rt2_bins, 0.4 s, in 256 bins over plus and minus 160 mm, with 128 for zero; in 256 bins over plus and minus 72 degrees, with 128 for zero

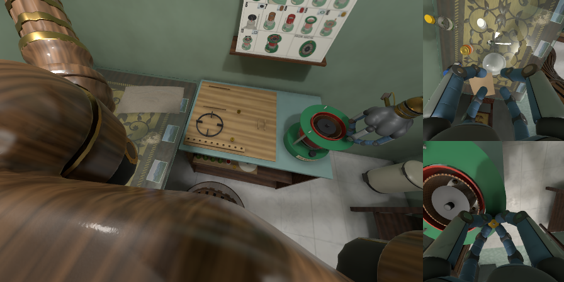R 593 -467 989, 0 0 -100, -67 -74 0, 18, tips 0 -18 178, 19 0 178, 0 19 178, -19 0 178. L -8 731 1212, 0 1 -100, 93 -37 0, 50, tips 0 35 179, 35 0 178, 0 -34 179, -35 0 179. Base. Camera 91 23 1556, 39 16 -91, 37 -93 0

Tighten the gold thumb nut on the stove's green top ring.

0 128 128 131 128 127 172 227 128 112 137 150 129 141 127 151 143 105 128 142 128 128 128 128 128 128 190 128 128 128 128 128 128 128 128 128 128 128 128 128 128 128
